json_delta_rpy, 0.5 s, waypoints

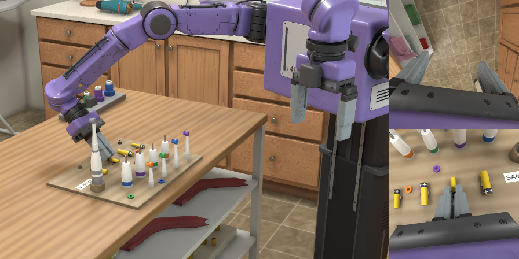R 514 -366 35, -28 64 -71, 91 41 1, 9. L 480 338 334, 0 0 -100, 0 100 0, 94. Base. Camera 1300 1019 742, -57 -73 -37, -79 62 0

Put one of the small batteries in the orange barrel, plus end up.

{"right": {"position": {"x": -25.9, "y": -83.1, "z": 33.0}, "rotation": {"roll": -5.3, "pitch": -25.1, "yaw": 13.8}, "grip": 0.07}, "left": {"position": {"x": -0.4, "y": 0.1, "z": 0.2}}}
